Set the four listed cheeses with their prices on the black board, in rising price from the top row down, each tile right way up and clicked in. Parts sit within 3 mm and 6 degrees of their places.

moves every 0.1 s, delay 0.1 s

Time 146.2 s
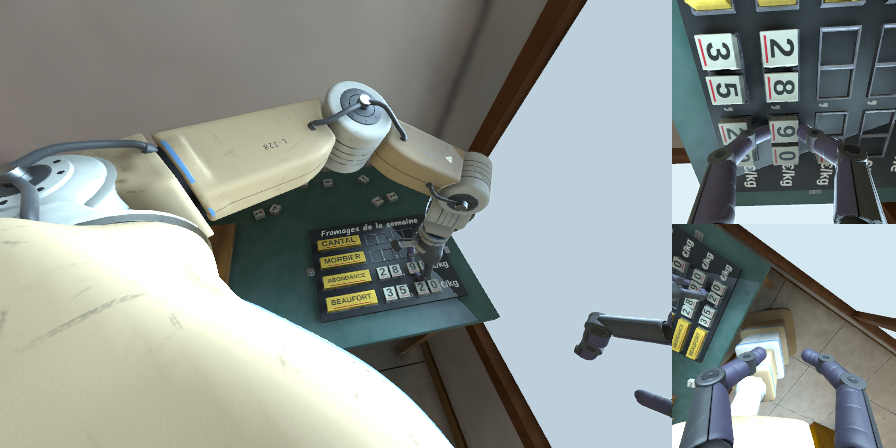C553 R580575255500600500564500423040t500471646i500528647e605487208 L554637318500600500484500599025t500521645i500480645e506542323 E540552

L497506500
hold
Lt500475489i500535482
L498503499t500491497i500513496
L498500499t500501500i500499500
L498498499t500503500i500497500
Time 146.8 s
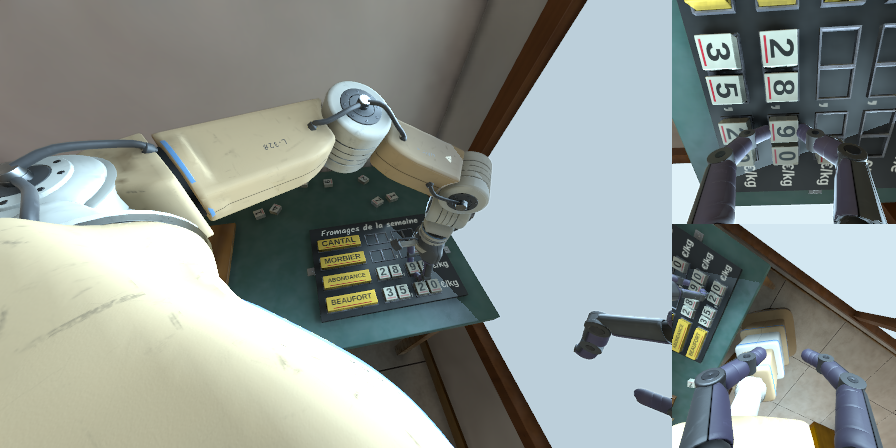C553 R580575255500600500564500423040t500471646i500528647e605487208 L554637319500600499484501599026t500521645i500479645e506542323 E540552

L498495499t500504500i500496500
L498489499
L496483500500498500500t500502500e498488503
L489481505500493500500i500498501e491486510
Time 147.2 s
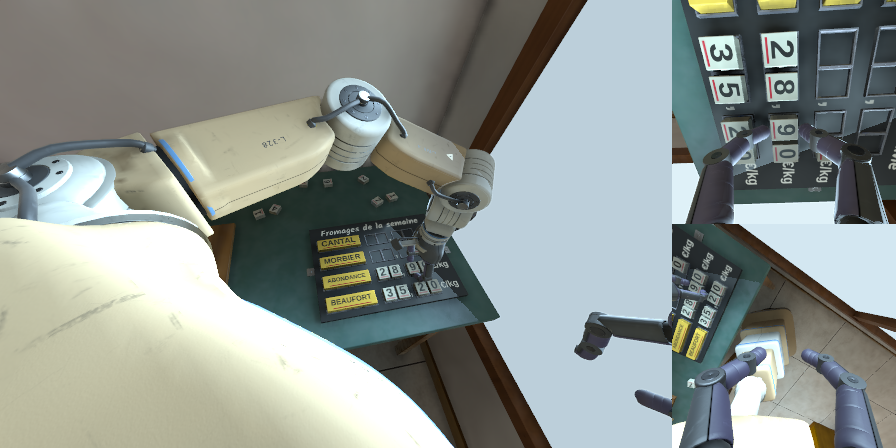C553 R580575254500600500564500423040t500471646i500528647e604487207 L553635318500600500484500599034t500526645i500475646e505541323 E540552

L479482510500486500500t500502501i500498501e482489519
L467485517500476500500i500498501e472492528
L457488523500469500500t500502501i500498500e463490532
L449490527499465500500e454490533
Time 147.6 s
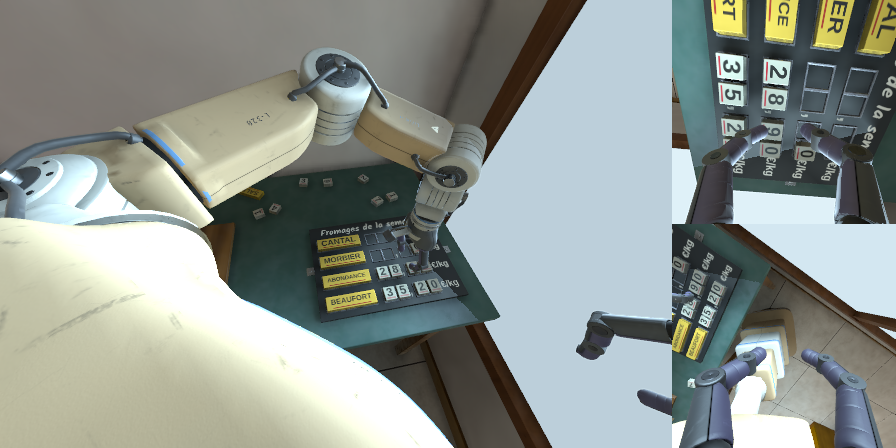C553 R580575255500600500564500423040t500471646i500528647e604487207 L545627323500600500463500593038t500528646i500473646e497535332 E540552

L447492528499463500500i500499500e452488528
L446495528499461500500e450492523
L446496528500461501500
L447497529500462501500
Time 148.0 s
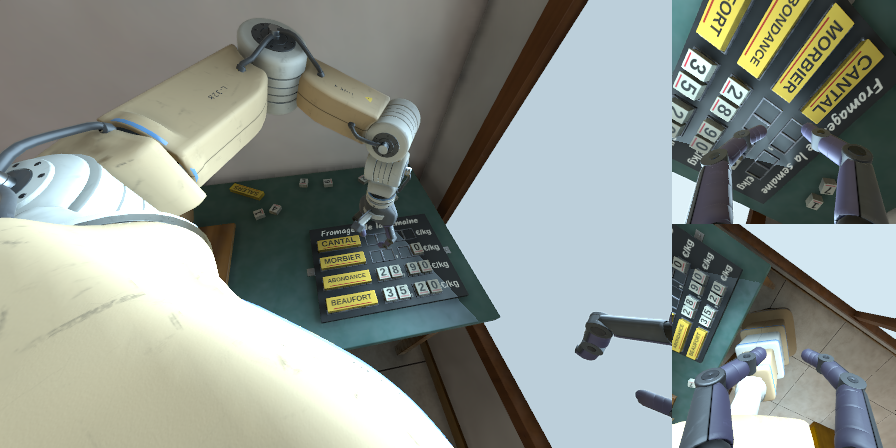C553 R580575254500600500564500423040t500471646i500528647e605487207 L522624335501600500419501558040t500529646i500472646e475530345 E540552

L446498529500462501500
L445499529499461501500
L446500529500461500500
L447501528500462500500e451501497
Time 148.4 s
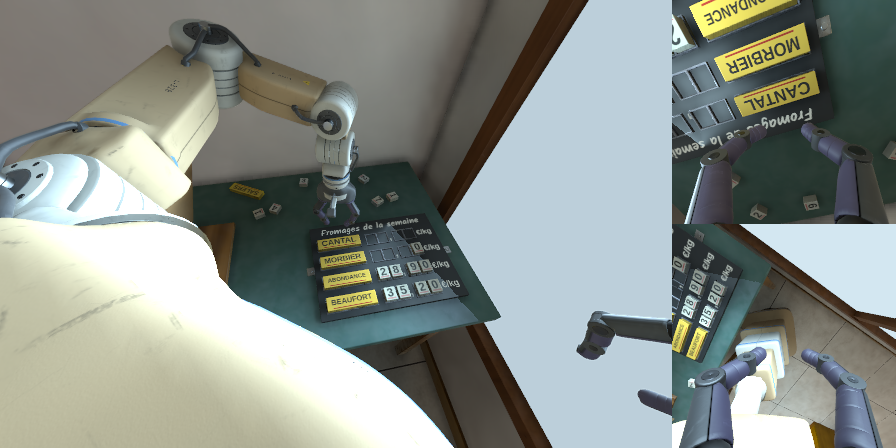C553 R580574254500600500564500423040t500471646i500528647e605487206 L496623350501600499400501496040t500529646i500472646e444532350 E540552

L446502528500461501500
L447504528500461501500
L448506528501462501500
L450508526501464501500
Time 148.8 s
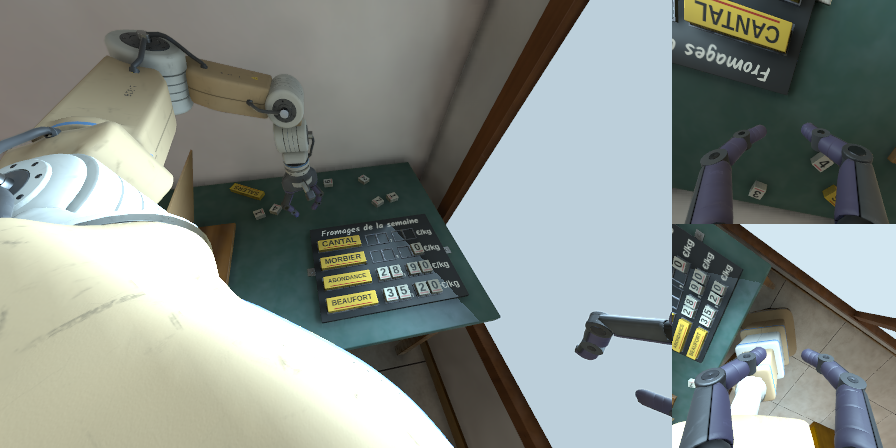C553 R580575254500600500564500423040t500471646i500528647e605487207 L476625361501600499415500447040t500529646i500472646e429534347 E540552

L455509523500467500500
L464509518500473500500
L472508514501479501500
L484505508501487501500
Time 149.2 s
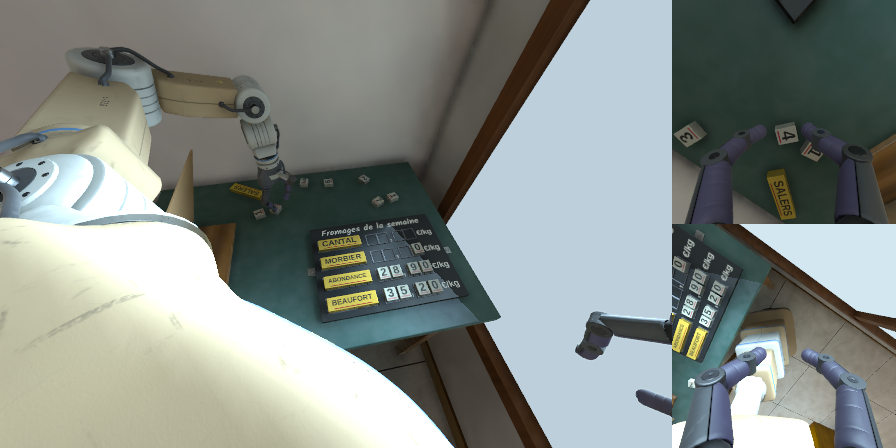C553 R581575254500600500564500423040t500471646i500528647e605487207 L456630372501600499452500412040t500529646i500472646e418537343 E540552

L492502504501493500500
L497500501501497500500
hold
hold
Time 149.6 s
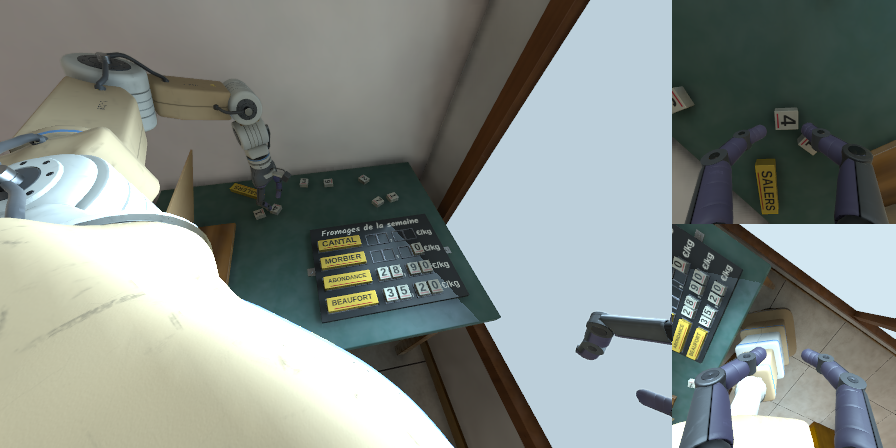C553 R581575254500600500564500423040t500471646i500528647e605487207 L451632375501600500465500406040t500529646i500472646e416538342 E540552

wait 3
L502498498
L502498497
hold
hold
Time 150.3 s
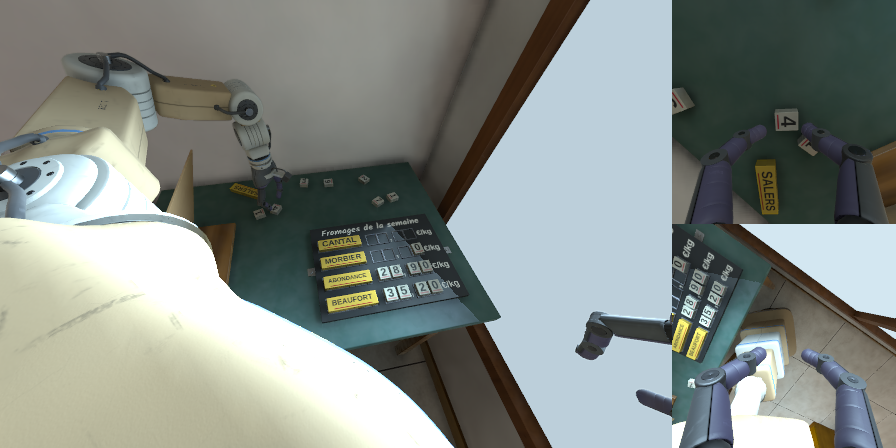C553 R581575254500600500564500423040t500471646i500528647e605487207 L452632375500600500464500407040t500529646i500472646e416538342 E540552

L499506498
L498513497
L499512497
L500509497t500495500i500505500
